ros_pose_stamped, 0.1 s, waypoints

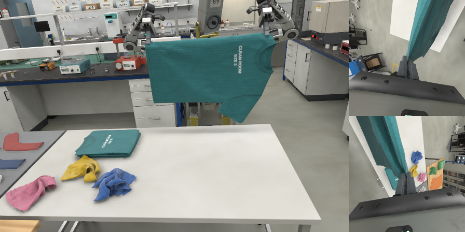R 357 -325 1357, 57 1 -82, 82 1 57, 3. L 348 307 1356, 58 1 -82, -82 -1 -58, 4. Base. Camera 1773 -7 1571, -90 -13 -42, -11 99 -8
right_pose: {position: {x: 0.3570, y: -0.3250, z: 1.3568}, orientation: {x: 0.670, y: 0.679, z: 0.213, w: 0.211}}
right_gripper: {position: 0.0034}
left_pose: {position: {x: 0.3480, y: 0.3072, z: 1.3561}, orientation: {x: -0.679, y: 0.669, z: -0.212, w: 0.214}}
left_gripper: {position: 0.0037}
base: {forward: 0.0000, left: 0.0000, turn_left: 0.000}

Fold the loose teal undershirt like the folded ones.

right_pose: {position: {x: 0.3572, y: -0.3250, z: 1.3568}, orientation: {x: 0.670, y: 0.678, z: 0.214, w: 0.212}}
right_gripper: {position: 0.0011}
left_pose: {position: {x: 0.3481, y: 0.3073, z: 1.3560}, orientation: {x: -0.679, y: 0.668, z: -0.213, w: 0.216}}
left_gripper: {position: 0.0004}
base: {forward: -0.0812, left: 0.0000, turn_left: 0.000}
